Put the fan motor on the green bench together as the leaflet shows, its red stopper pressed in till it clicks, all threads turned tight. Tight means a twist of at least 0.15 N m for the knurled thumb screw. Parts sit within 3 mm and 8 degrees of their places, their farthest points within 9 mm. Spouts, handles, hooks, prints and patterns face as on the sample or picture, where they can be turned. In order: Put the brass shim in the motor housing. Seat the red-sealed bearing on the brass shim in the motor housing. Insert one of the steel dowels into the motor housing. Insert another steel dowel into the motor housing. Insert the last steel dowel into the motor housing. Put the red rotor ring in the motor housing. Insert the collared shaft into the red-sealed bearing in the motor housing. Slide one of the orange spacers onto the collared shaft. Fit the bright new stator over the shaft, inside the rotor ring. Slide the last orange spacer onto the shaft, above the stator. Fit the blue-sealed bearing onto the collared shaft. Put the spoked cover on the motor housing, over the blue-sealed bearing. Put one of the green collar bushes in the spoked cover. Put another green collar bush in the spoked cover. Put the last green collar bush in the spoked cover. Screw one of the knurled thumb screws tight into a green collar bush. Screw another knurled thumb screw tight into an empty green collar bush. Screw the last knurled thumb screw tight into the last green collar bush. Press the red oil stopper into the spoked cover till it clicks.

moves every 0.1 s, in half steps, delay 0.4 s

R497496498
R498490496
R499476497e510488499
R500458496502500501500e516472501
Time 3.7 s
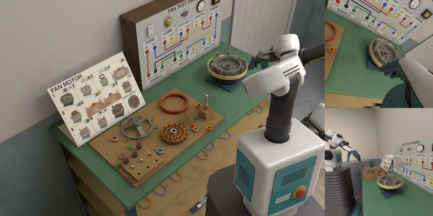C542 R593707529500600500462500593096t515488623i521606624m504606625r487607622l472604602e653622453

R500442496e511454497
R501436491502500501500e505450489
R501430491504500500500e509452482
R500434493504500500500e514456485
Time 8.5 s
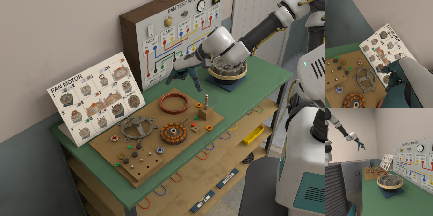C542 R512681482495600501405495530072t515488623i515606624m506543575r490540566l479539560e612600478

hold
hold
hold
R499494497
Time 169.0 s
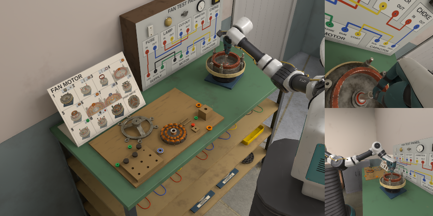C542 R575732613500600502477498597000t512545624i516553625m506545563r490543556l478542551e621709523

hold
R499546494
hold
R499542494
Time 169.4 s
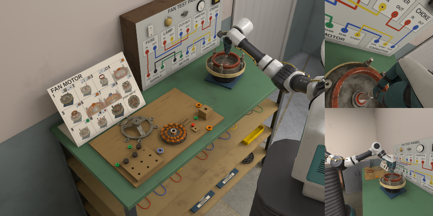C542 R575732613499600503477497597000t512546623i516553626m506545563r490543556l478542551e621710523

R500536496
R499524497
R501508498
R501496498
R501490498
R500484496t505519492i504480491m500500501l500500501
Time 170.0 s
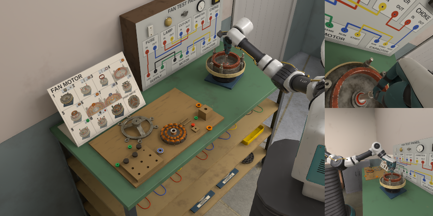C542 R575732613499600503477497597000t512545623i516553625m506545563r490543556l478542551e621709523

R501480494t504507497i502490496m500499505r500500503
R501480494t503494500i500502499m500499508r501497505l501499504
Rt502490500i499507500m500499508r500498505l501498505
hold
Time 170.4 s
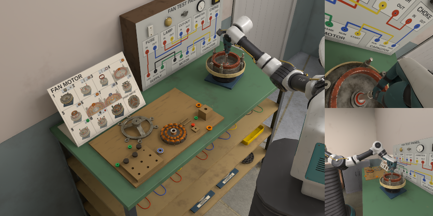C542 R575731614500600500477500597000t512545624i516553625m506545563r490543556l478542551e620708524

Rm500499504r500500502
Rm500500502r500500502l500500502
Rm500500501r500500502
Rr500500502l500500502
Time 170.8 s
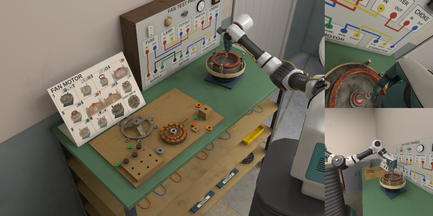C542 R575729613500600500477500597000t515538624i516556625m506544572r490540561l478540555e620708524

Rt500499501i500502501
Rt500489503i499514503
Rt500473503i499530502r500500501
Rt500462499i499538498
Rt501465496i501531495r500500501l501499501
Ri501517496
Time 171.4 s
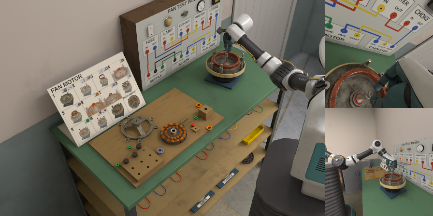C542 R575729613500600500477500597003t515534624i516560626m506544574r490540565l478540559e620708524

hold
Rt500497499
hold
hold
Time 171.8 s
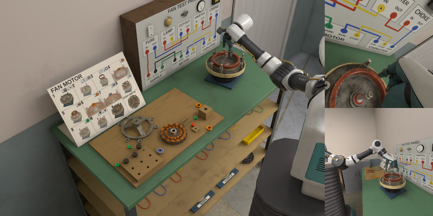C542 R575729613500600500477500597059t515497625i515599626m506544574r490540566l478540559e620708524

R499484494500498500500t500515501i500489501
R495474490500494500500t500517500i500489502
R482474472502482501500t500514497i500487500
R468486452500472500500t500510492i500488490
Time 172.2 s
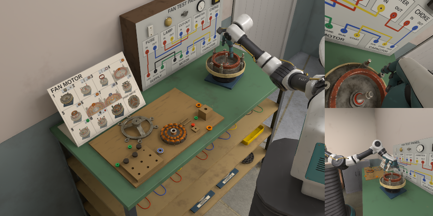C542 R575729613500600500477500597072t515488623i515606624m506544574r490540566l479539560e620708524

R461500441500464500500t500512484i499488487
R457510441499462502500t501511486i501489484
R458518442499460502500t500510491i501490491
R458518442500462500500t499502500i500498500l500500499
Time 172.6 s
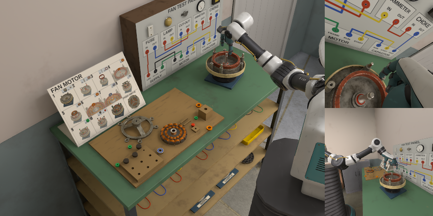C542 R572725610500600500469500595047t516505622i515591625m506544574r490540566l479539560e621707524

R458518442500462500500t500503499i500499499l500501500
R457518441499460502500t500503498i501496497l500500499
R457518441499460502500t501508497i502490495m500500497r500500497l500500498
R458518439499462502500t500500499i500499500m500499500r500500501l500500501
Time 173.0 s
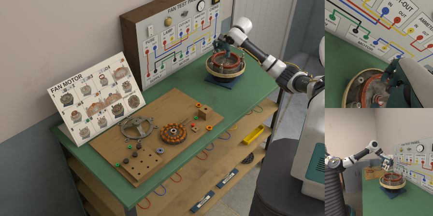C542 R564728599500600500445500584026t516519607i516575608m506544574r490540566l479539560e626711523

R460520435500462500500t500502500i500497500m500500499r500500499l501500500
R465518431500462500500t500497501i499504502m500500502r500500502l500500501
R472518424500462500500
R478518418500462500500r500500501
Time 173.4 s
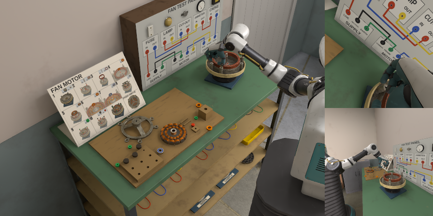C542 R555733587500600500425500566018t516524606i517569606m506544573r490540564l479539558e628715521

R484520408500460500500i500501500
R489518404497460501500
R492518399497462501500
R490518398500462500500
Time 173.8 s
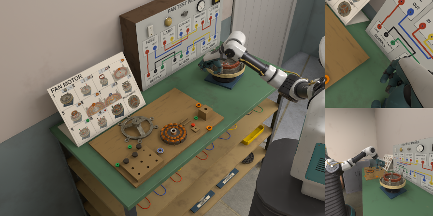C542 R548737573500600501410500543022t516521607i516573608m506543574r490540566l478539559e629719518

R491520396500462500500
R490520398500462500500
R490520398497462501500
R489520399497460501500
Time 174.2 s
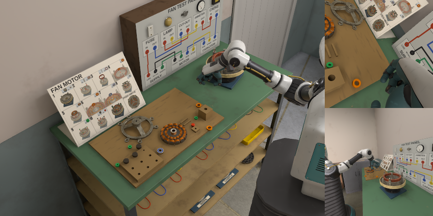C542 R546742553500600500401500517022t516521607i517573608m506543574r490540566l478539559e635722515

R490526402500460500500
R490534405500462500500
R492552425500468500500
R495566450500474500500
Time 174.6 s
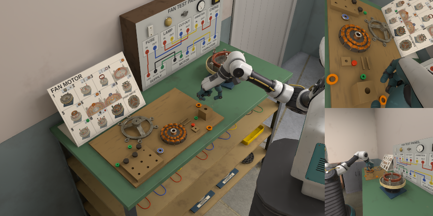C542 R544747533500600500401500490022t516521607i517573608m506543574r490540566l478539559e636729509

R499558476498484499500
R499538490498492499500
R499516497500498500500
hold
